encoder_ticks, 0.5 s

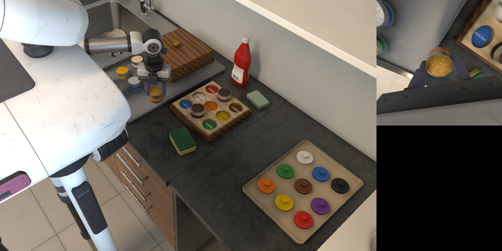R joints -99 97 86 128 82 90 106, 551 214 95, -1 0 -100, 71 -71 -1, 50. Torso joints 636. Base. Camera 52 -574 951, 43 51 -75, 77 -63 1
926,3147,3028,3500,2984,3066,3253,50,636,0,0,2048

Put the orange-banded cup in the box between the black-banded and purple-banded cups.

1172,3178,3024,3383,2954,3068,3122,40,636,0,0,2048
